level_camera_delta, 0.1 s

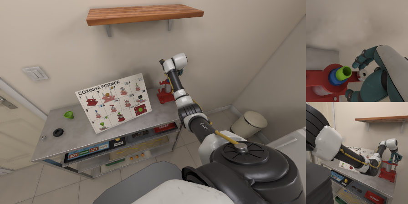R 156 498 679, 0 100 0, 22 0 97, 48, tips 15 17 124, 24 76 125, 7 83 126, -10 40 66, -21 39 60. Base. Head -27 48. Camera 698, 0 75 67, 100 0 0

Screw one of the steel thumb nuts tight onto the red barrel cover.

R507499497500501499485t500500500i500500500m498490498r500500500l500500500 B500500500
